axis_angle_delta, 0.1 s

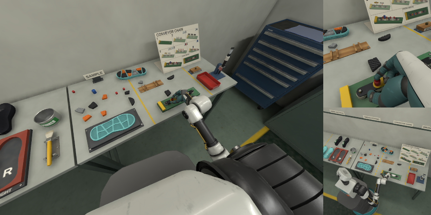R 465 -254 66, 39 54 -74, 84 -53 5, 13, tips 15 27 124, 15 66 126, 7 44 74, -10 40 66, -21 39 59. Base. Camera 81 -28 601, 53 -21 -82, -35 -94 1

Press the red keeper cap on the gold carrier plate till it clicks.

position: -0.3 0.0 -0.3; rotation: 0.55 0.83 -0.10 0.7; gripper: 1.3; thumb: 0.0 0.0 0.0; index: -0.4 0.0 0.0; middle: 0.0 0.0 0.0; ring: 0.0 0.0 -0.1; little: 0.0 0.0 -0.1
